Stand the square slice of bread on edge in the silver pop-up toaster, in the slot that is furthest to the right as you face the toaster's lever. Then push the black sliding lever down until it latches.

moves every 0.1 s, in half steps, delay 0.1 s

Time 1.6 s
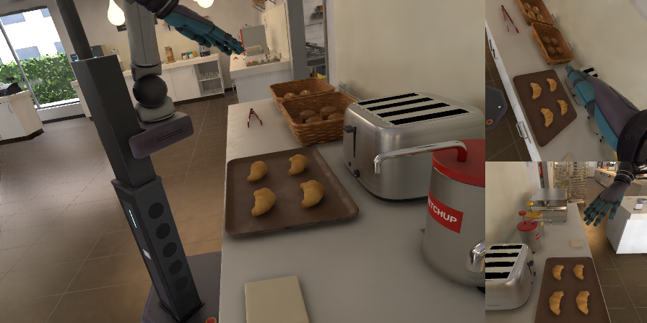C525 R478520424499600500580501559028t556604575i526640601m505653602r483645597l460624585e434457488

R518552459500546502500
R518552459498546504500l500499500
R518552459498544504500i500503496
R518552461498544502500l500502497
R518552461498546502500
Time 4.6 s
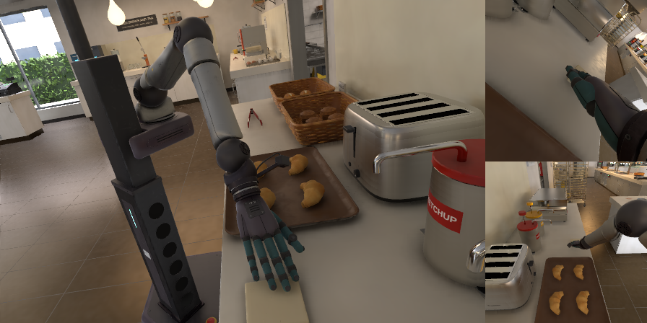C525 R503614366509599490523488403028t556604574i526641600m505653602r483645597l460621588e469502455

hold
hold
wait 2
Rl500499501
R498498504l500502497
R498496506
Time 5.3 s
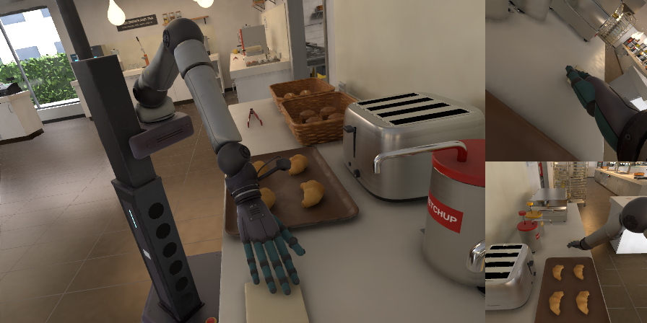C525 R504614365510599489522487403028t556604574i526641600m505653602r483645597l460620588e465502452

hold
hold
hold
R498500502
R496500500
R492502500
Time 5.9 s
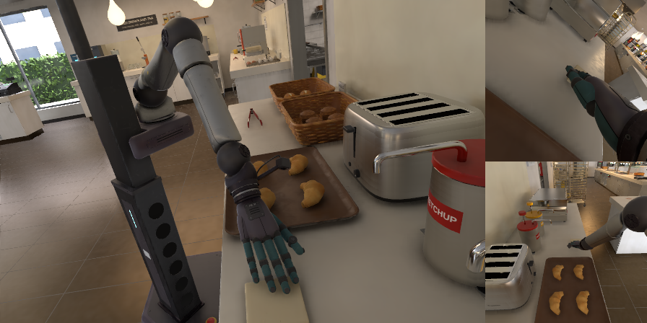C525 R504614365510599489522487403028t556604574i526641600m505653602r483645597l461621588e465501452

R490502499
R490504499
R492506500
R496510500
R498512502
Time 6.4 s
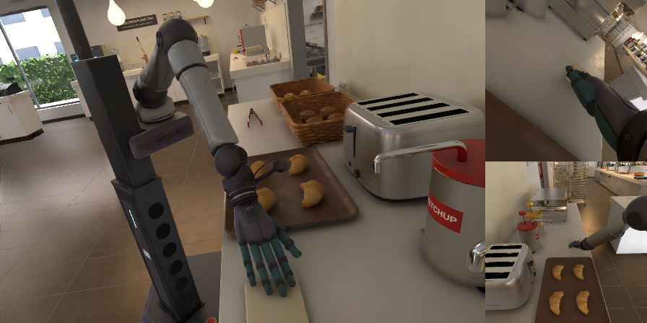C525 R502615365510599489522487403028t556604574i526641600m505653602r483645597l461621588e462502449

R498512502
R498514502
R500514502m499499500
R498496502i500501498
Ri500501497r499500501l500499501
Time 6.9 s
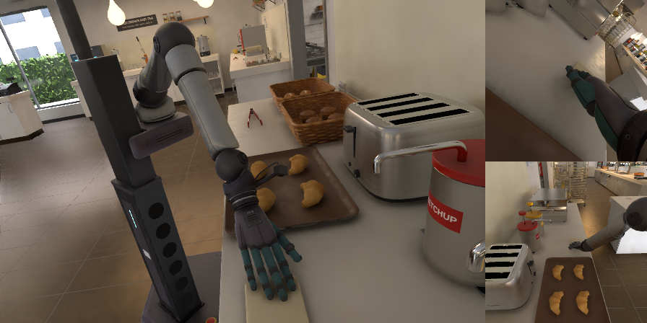C525 R502618364510599488522486403029t556604574i527642599m505654601r483645597l461621588e460503447

Ri500502497l499502497
Ri500502496
Ri500502495m500499501r500499501
Ri501503494r500499500
R494500506i501503495
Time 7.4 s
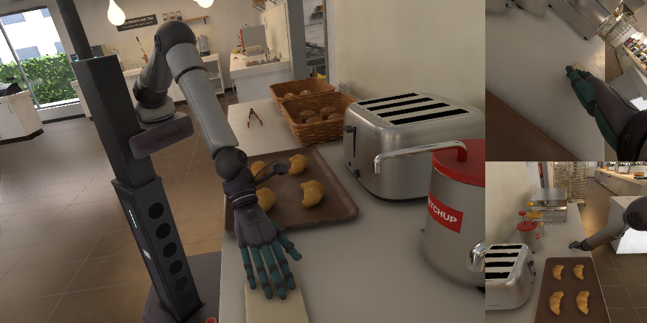C525 R502617364510599488522486403029t556604574i526642598m504653601r482645598l460621588e461503448

R485500511i500501499m500500501
R471500516i500499503
R457498522i500499502e451478481
R446498527e449476483
R440500531e453474489
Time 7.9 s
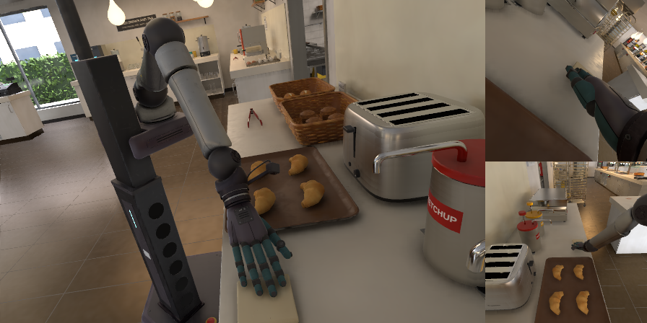C525 R495617368510599488522486403030t556604574i527643597m505654602r482645597l460621588e452499444

R438500533e456474494
R438500533500502500500m499499502e466476498
R444500531e480478503
R455500526e492484506
R467492518500500500500e497482512
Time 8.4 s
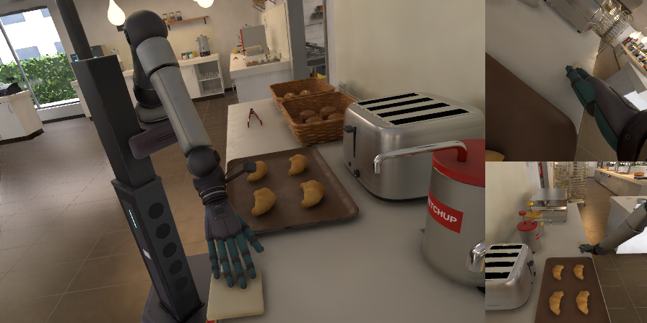C525 R484617374510599488521486403030t556604574i527643597m504654602r482645597l460621588e446494444

R477472509498498500500e501474518
R480456501492496498500m500499500l500499501e501468524
R472450490480492493500m500500499l500502497e499472520
R461458486471488488500e496486508
R455466481465486486500e496500498
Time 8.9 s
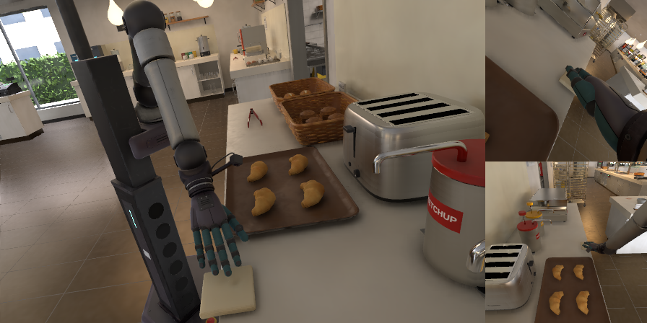C525 R477610373513597481524478405029t556604574i527643597m504652603r482645597l461620589e445489447

R453472483465484484500e499512490
R453474483463484484500e503522486
R453474483463484484500e507530482
R451474481463484484500e509538476
R455478483463484486500e514550473
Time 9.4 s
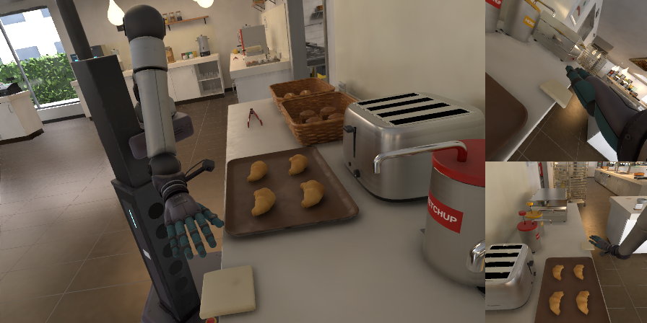C525 R468603368528586457530450419029t556604574i527643597m504653602r482645597l461621588e445491446

R465488488461484486500e518564469
R478500493461484486500e522580467
R492512500461484484500e528596467
R500520502461484484500e532606472
R504524504463484484500e533610478
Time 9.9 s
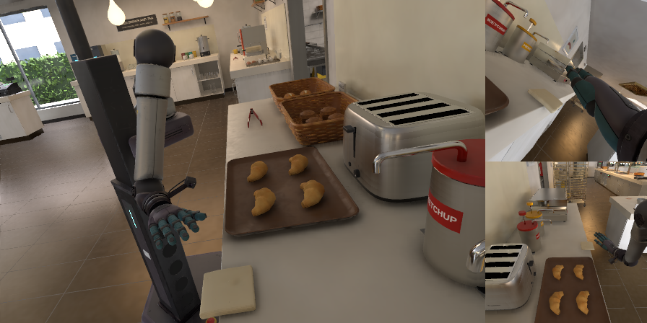C525 R462602365543567439532426441029t556604574i527643597m504653602r482645597l461621588e449506439

R504522504465486486500e523604481
R504518504471490488500e519584489
R502512504478492493500e510564493
hold
hold
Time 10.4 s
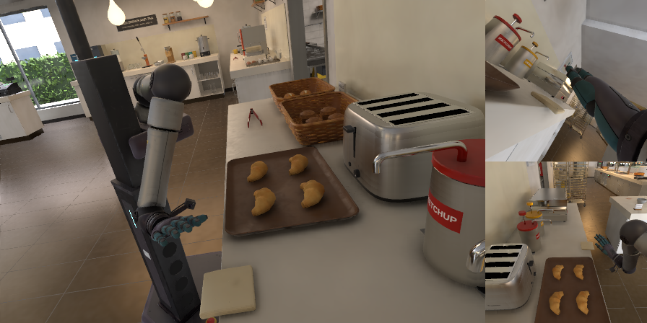C525 R463605365554548431530412462029t556604574i527643597m504653602r482645597l461621588e454526435

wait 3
R502498502l500499501
Rl499502497
hold
hold
Rl500502497
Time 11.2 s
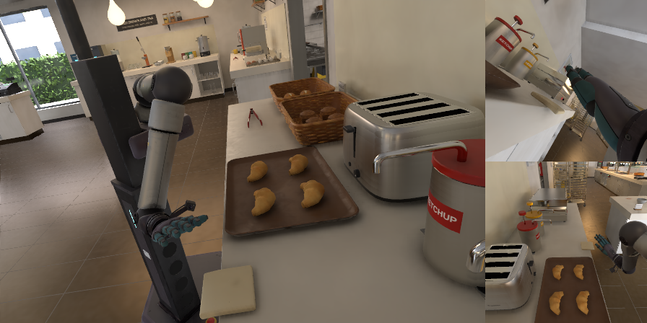C525 R464605365554547431529412463029t556604574i527643597m504653602r482645597l460621588e455528435

Rt507496503i499497504m501499501r500500501l499504496
Rt522473517i498487514m501490509r500488511l500499501
Rt518444535i498477520m502474518r504436522l504468517
Rt488418545i498469521m502466519r507402494l514429508
Rt442410533i499478513m501468513r507416457l517424475
Rt447439516i499485508m500478506l510452458
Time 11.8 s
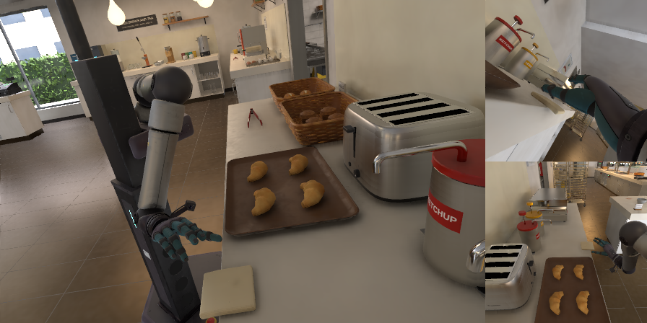C525 R464605365554547431529412463067t566537617i525616620m506623622r487560609l472568602e455528435

Rt463467500l507486469
Rt487487497r500499493l504500487
Rt493494498r500500495l501501495
hold
hold
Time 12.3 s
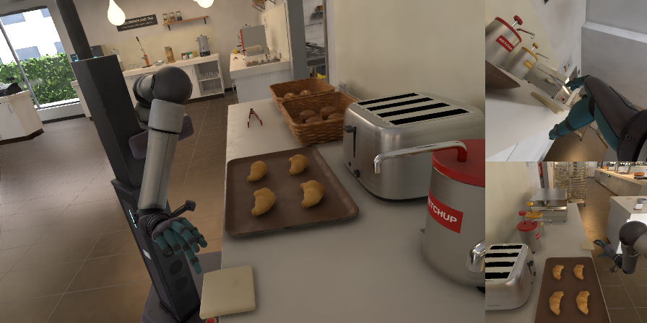C525 R464605365554547431529412463096t516488623i524606624m506607625r490540568l478539561e455528435

R515506491t499512501i500484501m500488500e512514505
R527514477e527532512
R534518470500498500500t500513501i500487500m500489500e535542516
R532518470t500512500i500489500m500488500e533546516
R526516473t500513500i500487500m500488500e529540512
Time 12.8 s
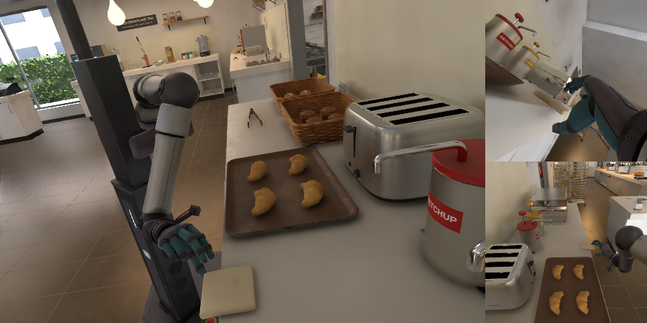C525 R468608361555547431530412463075t515501624i524589625m506594625r490540567l478539560e458532437

R521514479t500512500i500488500m500488500e521536511
R513508487t500511500i500488500m500488500
Rt500510500i500495500m500488500
R500500500t500509500i500495500m500490500
Rt500509500i500491500m500491500
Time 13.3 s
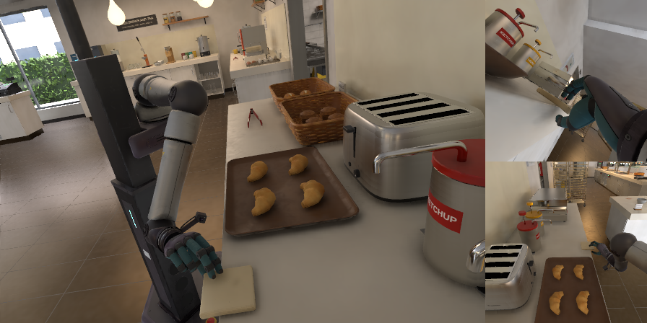C525 R472610357555547431530412463039t515519624i524572625m506574626r490540567l478539560e462538439

Rt500510500i500488500m500488500
Rt500511500i500488500m500487500
Rt500511500i500494500m500494500
Rt500504500i500496500m500495500
Rt500505500
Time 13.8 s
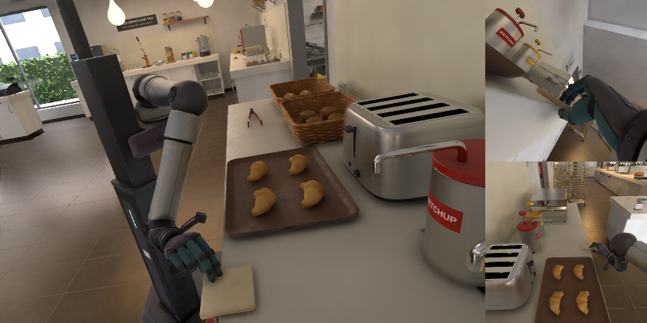C525 R472610357555547431530412463011t515534625i524559626m506560626r490540567l478539560e462538439

Rt500504499i499495499m500495499r500500499l501500499
Rt501505498m500496498r500500497l501500497
Ri499495499m500496499
Rt500502499r500500497l500500497
Rt500502500r500501498l500501498
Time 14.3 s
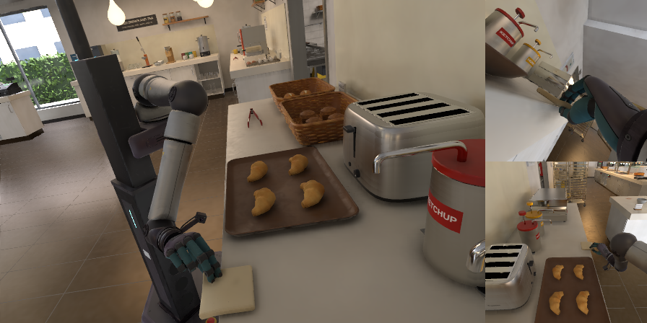C525 R472610357555547431530412463003t515537623i523556626m506555626r490540564l479539557e462538439

Rt500503500m500498499r500501498
Rt500502500
hold
R500496502
R500486502504500496500t500501500r500500501l500499501e512492509
R500472502508502494500e521484515
R502454502514504493500t500501500m500499500r500500502l500499502e527458522
R504442504521506491500i500499500e519436519
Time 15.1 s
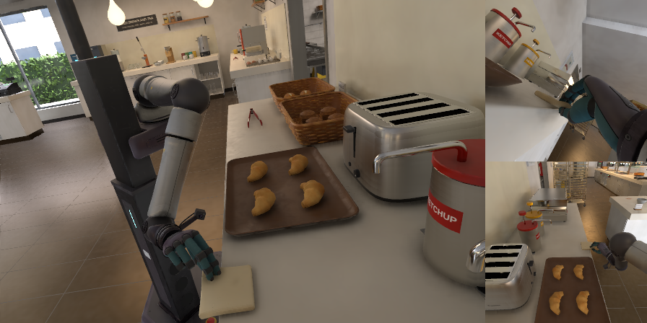C525 R472607357556549433527413459003t515536624i523554625m506554625r490541563l478539557e465535441

R506436504525508489500e515420521
R512440507529508488500
R518440509531508486500r500500501
R525442511535508484500
R529442514539510482500
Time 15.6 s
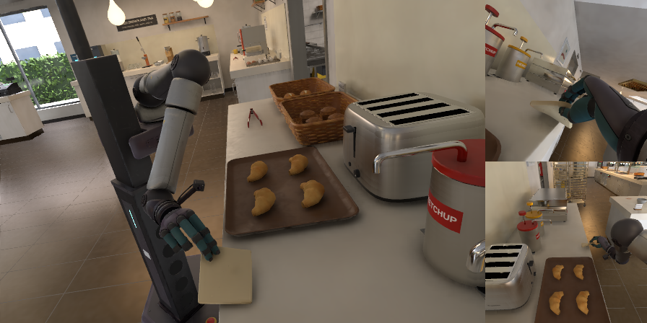C525 R475594358557557442516422439003t515536624i524555626m506554626r490540564l478539558e467516447

R529442514539512482500
R529440516541512482500l501500501
R529440514539510482500i500498500
R529440514541510480500
R529442514539510480500
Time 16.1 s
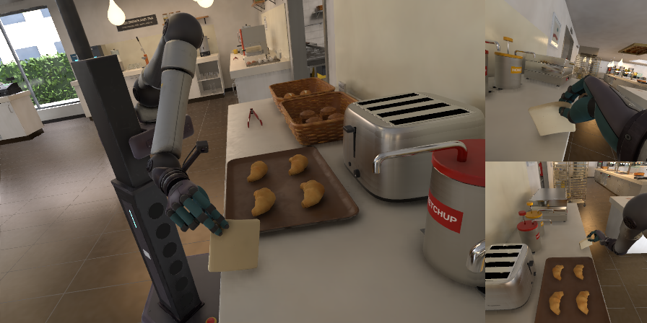C525 R481583361561564454501441419003t515536625i524554626m506554626r490541565l479539559e466499454

R529442514541510482500m500498499
R529442514541510482500
R529442514541512482500
R529442514539512482500m500499500
R529442514539510482500e444442527
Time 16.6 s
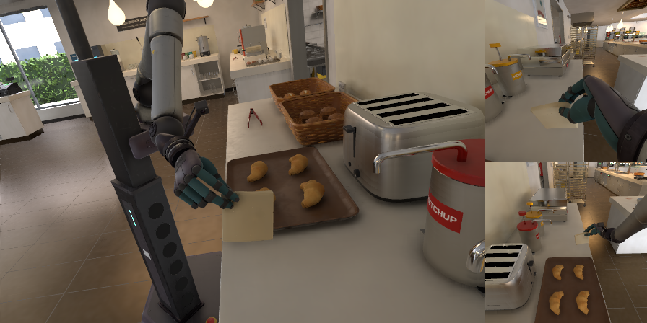C525 R488570364568567470487471405002t515536625i524554626m506554625r490541565l479539559e457481462

R531442516539508482500e450450527
R547438525535506484500e466458534
R566438538527504487500
R587440553517498491500
R597446559508494494500
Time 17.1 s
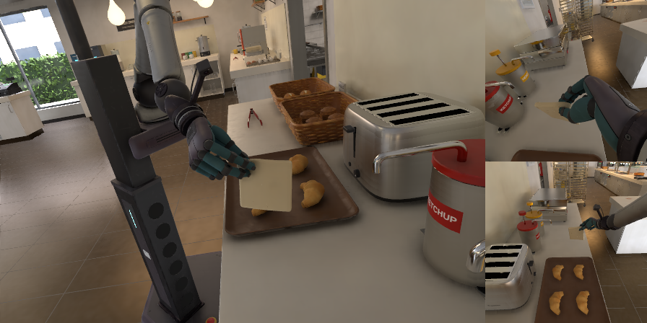C525 R501556371575564484480499402002t515536625i524554626m506554626r490541565l479539559e447469471

R603450564502492496500
R605452566500490496500
R605452566500490496500
R603450566500490496500
R603452566500490498500
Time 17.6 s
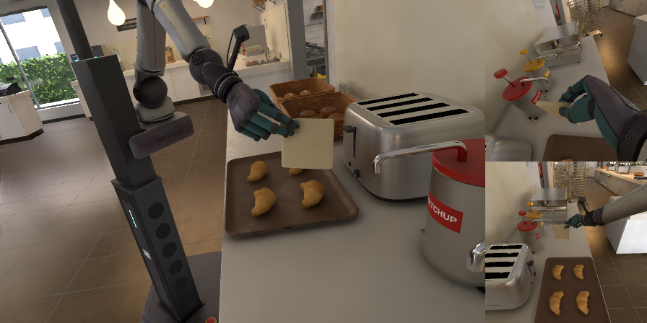C525 R522546383578562490486501401002t515536625i524554626m506553626r490541565l479539559e448466478

R603452564498490498500
R605452564498490496500
R607456562498492496500
R611468556500492496500
R617480549500490496500
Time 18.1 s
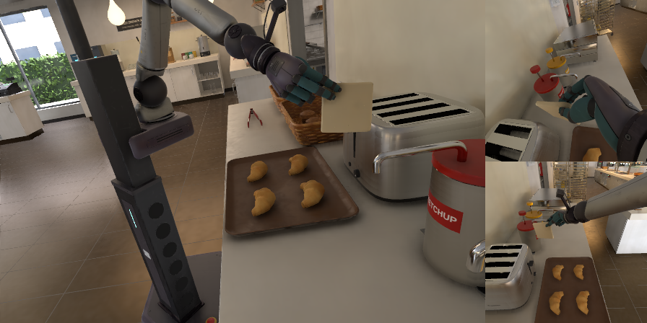C525 R546536397579561495493500400002t515536625i524554626m506553626r490541565l479539559e452465484

R620494541500490496500
R622502535500490496500
R620506533500490496500
R616508530498490496500
R601506526498492496500e549552477
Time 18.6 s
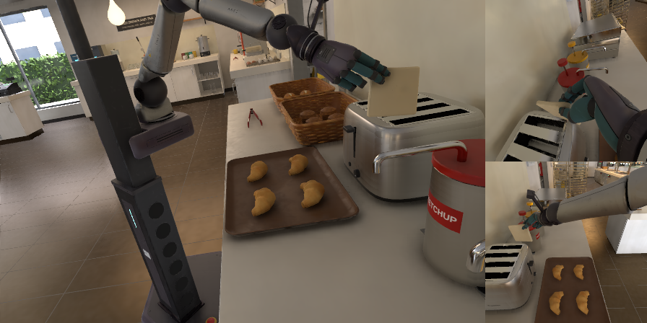C525 R574536406581559501501501400002t515536625i524554626m506553626r490541565l479539559e463473483

R585504523498494498500e541548476
R563502516500496498500e529540480
R545500511500496498500
R524500507
hold
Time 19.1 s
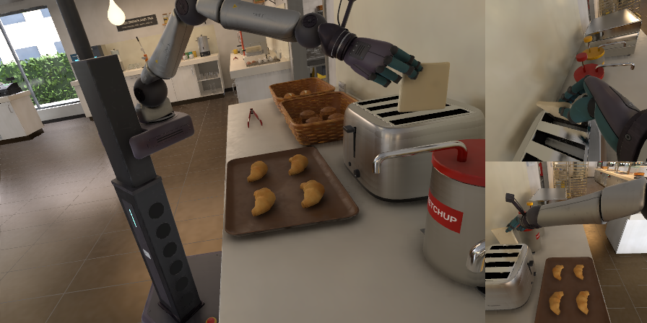C525 R590537410582558505506500400002t515536625i524554626m506553626r490541565l479539559e472483478

R500498502
hold
hold
hold
hold
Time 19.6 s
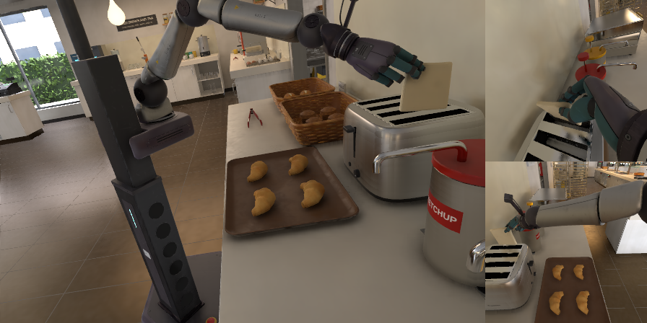C525 R591537410582557505506500400002t515536625i524554626m506553626r490541565l479539559e472484478

R496498500
R494498500
hold
hold
hold
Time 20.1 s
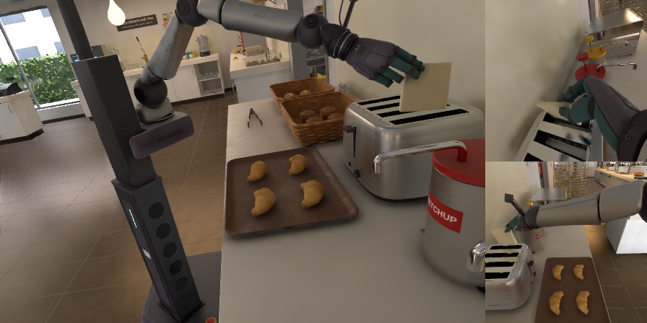C525 R591537410582557505506500400002t515536625i524554626m506553626r490541565l479539559e472483478

hold
hold
R498510500
R498522498500498500500
R498532498
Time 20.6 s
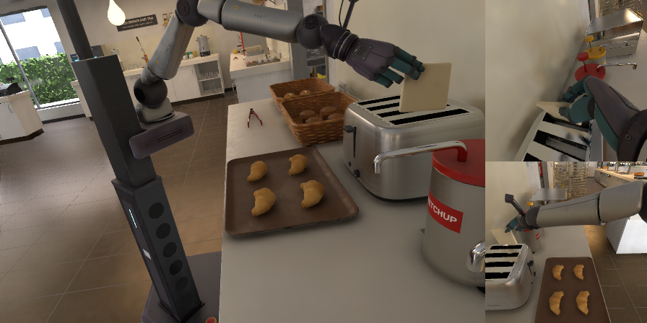C525 R591538410582557505506500400002t515536625i524554626m506553626r490541565l479539559e472484478

R498534500
R498536502
R496538502
R496542502
R498548502
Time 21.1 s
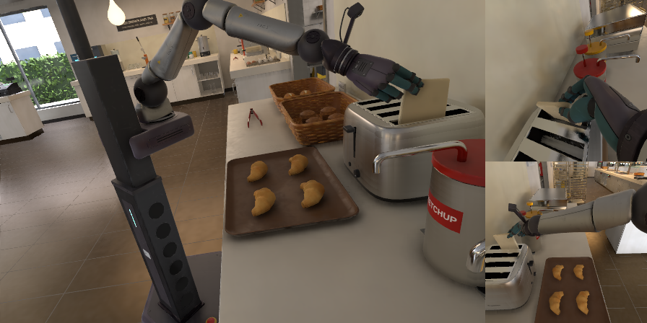C525 R591547410582558506507500400002t515536625i524554626m506553626r490541565l479539559e475486479

R498552500
R498554500
R496550500
R498540502
R498524502
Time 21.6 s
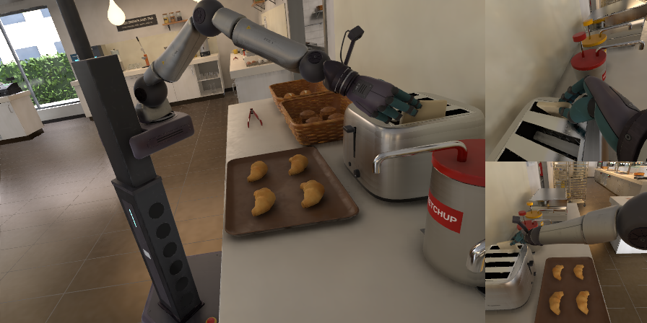C525 R591558410582558506507500400002t515536625i524554626m506553626r490541565l479539559e481492482

hold
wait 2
Ri500499499
Rt500499500i500503500m500503500
R496496500t500493500i500510500m500510500r500500501
Rt500489500i500515500m500515500l500500501
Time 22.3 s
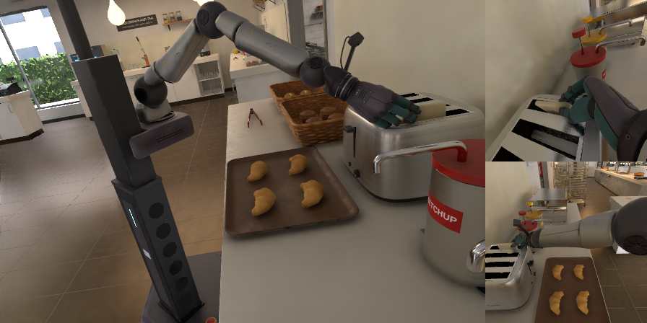C525 R591561410582558506507500400004t515536625i524555626m506555625r490541565l479539559e483494484

Rt500490500
Rm500507500
hold
hold
hold
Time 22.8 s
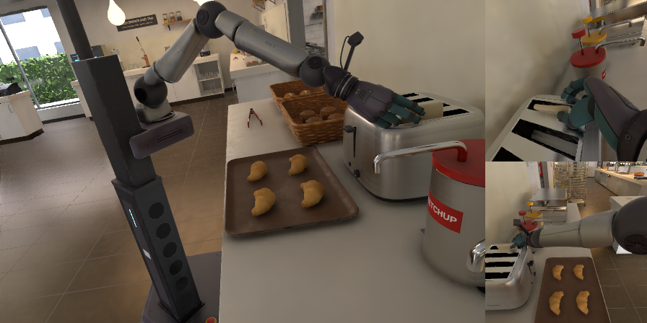C525 R591560410582558506507500400029t515525625i524569626m506569625r490541566l479539560e483493484

hold
Rt500498500i500502500m500502500
R498496500
R496492502t500497500i500503500m500503500
R484478501
R466464506t500496500i500503500m500503500
R443448513500500508500
R431444524499500516500
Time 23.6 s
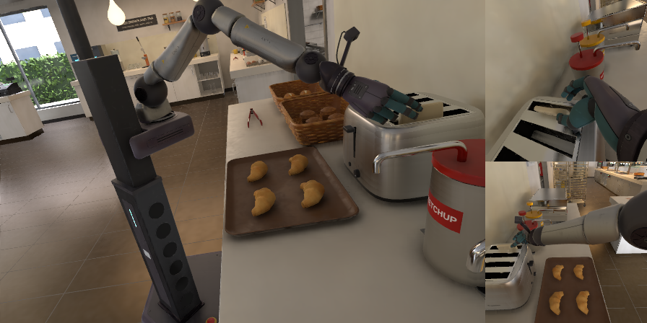C525 R586555410581558505507500400039t515520625i524573626m506574626r490541566l479539560e479487485

R430458536498500528500
R435478547498500536500e438440497
R443494551498500542500e448454497
R445498551498500544500
R447498551497500546500
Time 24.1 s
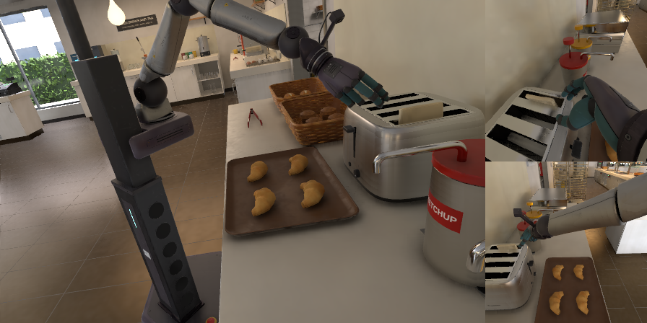C525 R573551418566575504506500400040t515519625i524574626m506574626r490541566l479539560e468476485

R447502553498500544500
R455522552498500538500
R463546548498500532500
R476560537499500520500
R487556525
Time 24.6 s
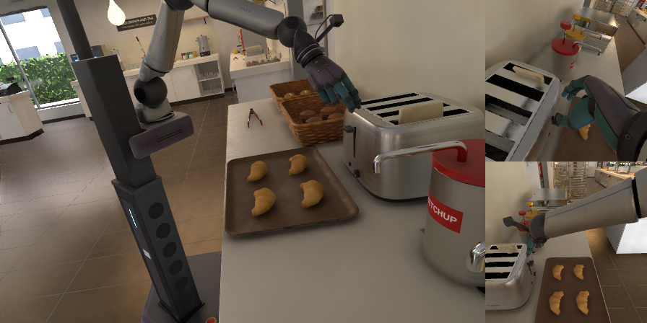C525 R561558430540592502506500400040t515519625i524574626m506574626r490541566l479539560e465471490

R493538514
hold
hold
hold
Rt501500500i500501500
Rt516506500i500510500m500505501r500499501
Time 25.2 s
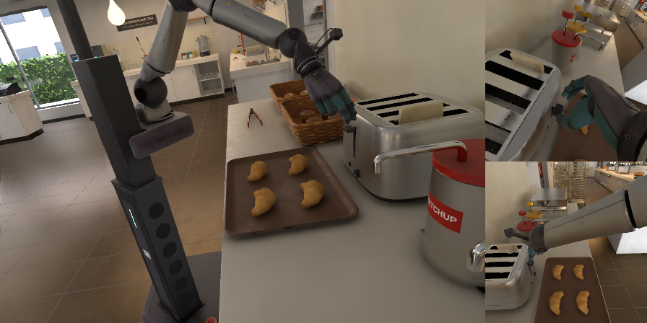C525 R561563432539592502506500400040t515519625i524574626m506574626r490541566l479539560e467473491

Rt541527492i502533495m500526503r500498515l500499504
Rt551548477i502553484m499549497r496523547l496507529
Rt536562461i502552476m498563482r492575548l487541544
Rt501562456m498552473r492604512l478576524
Rt487540470i500514489r496580484l484574497
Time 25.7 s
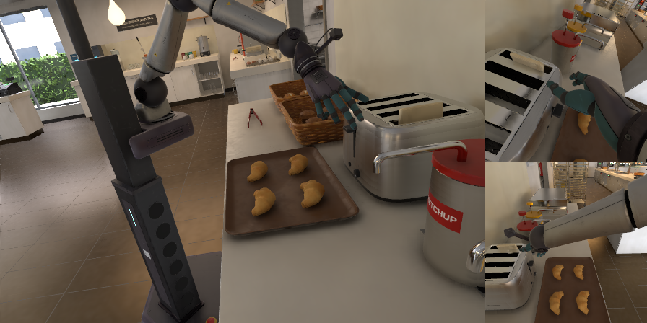C525 R561563432539592502506500400039t572585587i526635605m505642613r483608620l463577605e467473491

Rt491515489i500507493m500507494r501527487l495539486
R498498502t499498502i497493507m500491508r501502498l500510492
Rt499485510i491464524m499457522r501479513l500495504
Rt488473513i491430528m500412505r504430510l506462513
Rt475461508i495422515m502408467r506407476l516428495
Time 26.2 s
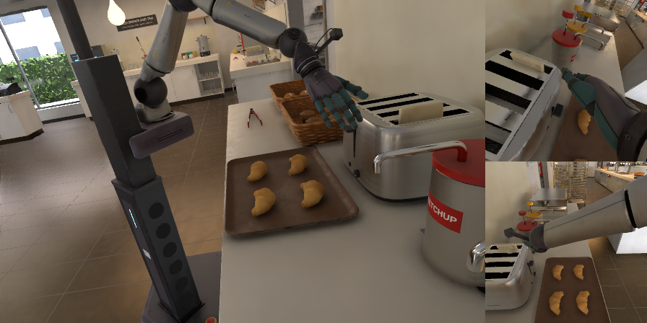C525 R561563432539592502506500400001t557588586i518606624m504603625r484610618l460606599e467473491

Rt465457495i499443501m502441450r506429451l517432466
Rt475471492m502481463r503472454l506462458
Rt485483494i500496499l505491475
Rt494495499i501497499m500499496r500500493l504500494
R498500500t498498499i500497499l501501496
